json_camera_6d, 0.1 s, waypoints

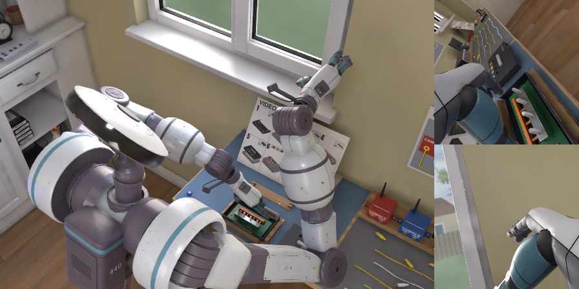R 310 -224 1435, 13 -39 91, 79 -51 -33, 119, tips 21 -14 152, 30 130 154, 6 130 155. L 134 241 1832, 21 49 85, -80 -41 43, 81, tips 21 11 153, 21 -127 153, 9 -54 93. Base. Camera 1549, -1 -71 -71
{"right": {"position": [0.310, -0.224, 1.435], "rotation": [-0.595, -0.767, -0.239, 0.792, -0.511, -0.333], "gripper": 0.119, "thumb": [0.021, -0.014, 0.152], "index": [0.030, 0.130, 0.154], "middle": [0.006, 0.130, 0.155]}, "left": {"position": [0.134, 0.241, 1.832], "rotation": [-0.556, 0.772, -0.307, -0.805, -0.408, 0.431], "gripper": 0.081, "thumb": [0.021, 0.011, 0.153], "index": [0.021, -0.127, 0.153], "middle": [0.009, -0.054, 0.093]}, "base": [0.000, 0.000, 0.000]}

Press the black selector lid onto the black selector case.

{"right": {"position": [0.301, -0.195, 1.488], "rotation": [-0.706, -0.704, -0.079, 0.684, -0.649, -0.333], "gripper": 0.119, "thumb": [0.021, -0.014, 0.152], "index": [0.030, 0.130, 0.154], "middle": [0.006, 0.130, 0.155]}, "left": {"position": [0.134, 0.241, 1.832], "rotation": [-0.554, 0.773, -0.310, -0.807, -0.406, 0.429], "gripper": 0.081, "thumb": [0.021, 0.011, 0.153], "index": [0.021, -0.128, 0.153], "middle": [0.009, -0.054, 0.093]}, "base": [0.000, 0.000, 0.000]}
